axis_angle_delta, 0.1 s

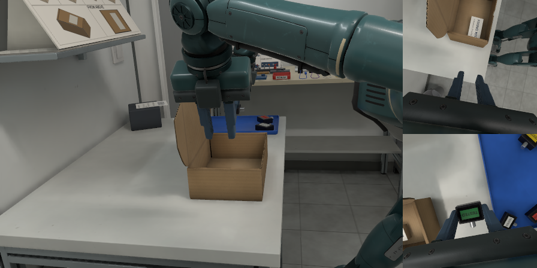R 469 -174 112, 23 0 -97, 0 -100 0, 49. L 414 328 201, 0 -38 -92, -100 -2 0, 26. Base. Camera 298 901 387, 24 -92 -31, -97 -23 -8

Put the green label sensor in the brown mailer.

right position: -0.7 5.0 0.2; rotation: 0.29 0.75 0.60 0.7; gripper: 3.9
left position: 0.0 0.0 0.0
base: 0.0 0.0 0.0
